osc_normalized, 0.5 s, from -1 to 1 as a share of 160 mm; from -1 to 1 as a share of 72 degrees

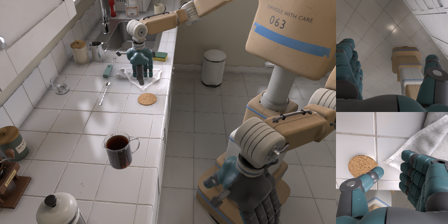R 401 -553 80, -3 -2 -100, -66 -75 4, 39, tips 0 -34 180, 43 31 184, 14 31 184, -14 31 184, -43 31 184. L 653 241 181, 0 0 -100, 0 -100 0, 156, tips 0 97 180, 43 -93 183, 14 -93 183, -14 -93 183, -43 -93 183. Camera 999 372 817, -48 -57 -67, -76 65 0

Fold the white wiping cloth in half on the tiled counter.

[0.000, 0.002, -0.129, 0.002, 0.002, 0.015, 0.50, 0.000, 0.000, 0.000, 0.000, 0.000, 0.000, 0.000, 0.000, 0.000, 0.000, 0.000, 0.000, 0.000, 0.000, 0.000, -0.001, -0.002, 0.001, 0.000, 0.000, 0.000, -1.00, 0.000, 0.000, 0.000, 0.000, 0.000, 0.000, 0.000, 0.000, 0.000, 0.000, 0.000, 0.000, 0.000, 0.000, 0.000]
